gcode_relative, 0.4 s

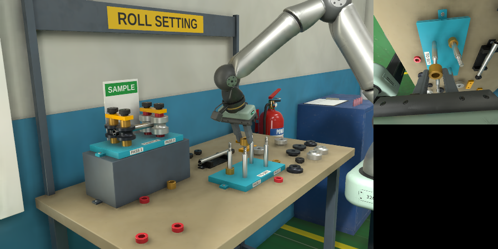R 239 -379 1004, -42 0 -91, 1 -100 0, 29. Base. Camera 1135 193 1272, -72 -66 -20, -67 74 -3

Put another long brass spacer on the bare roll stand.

G91 G1 X-0.5 Y0.0 Z-28.7 A0.0 B0.0 C0.0 S18.9
